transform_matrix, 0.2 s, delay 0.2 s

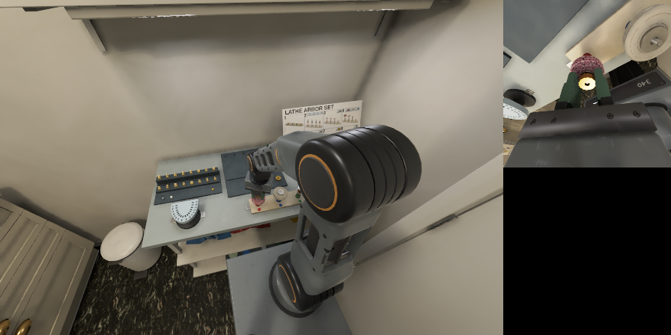R 366 32 99, 1 0 -100, -46 -89 0, 26. Base. Camera 17 147 664, 65 -16 -75, -24 -97 0
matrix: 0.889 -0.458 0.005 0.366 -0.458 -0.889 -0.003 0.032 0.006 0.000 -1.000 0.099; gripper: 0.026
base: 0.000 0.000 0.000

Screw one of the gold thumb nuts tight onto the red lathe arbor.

matrix: 0.290 -0.957 0.002 0.364 -0.957 -0.290 -0.007 0.032 0.007 0.000 -1.000 0.099; gripper: 0.000
